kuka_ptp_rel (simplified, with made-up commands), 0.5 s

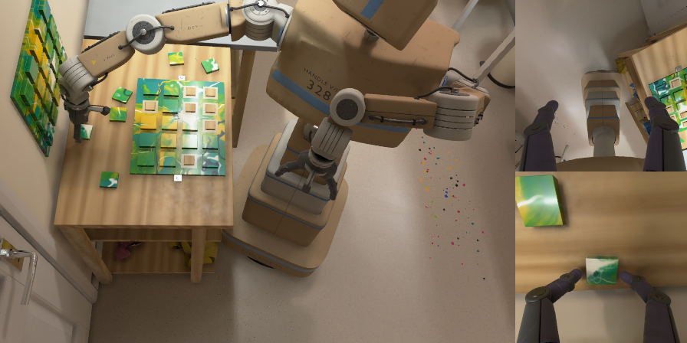R joints 79 61 -113 34 -60 19 53, 337 -696 26, 4 -10 -99, 95 32 0, 56, tips 0 -37 146, 0 36 147. L joints 132 -12 -108 81 -70 43 -86, 346 -3 295, 0 0 -100, 0 -100 0, 126, tips 0 75 146, 0 -74 147. Torso joints 525. Base. Camera 892 -63 1328, -45 -6 -89, -38 92 14

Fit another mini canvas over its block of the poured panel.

R: PTP_REL {A1 -3.95, A2 -2.81, A3 4.49, A4 -6.92, A5 -1.14, A6 0.56, A7 -4.01}
R: GRIP(56.9)
L: PTP_REL {A1 -0.07, A2 0.02, A3 0.03, A4 0.09, A5 0.02, A6 -0.11, A7 0.08}
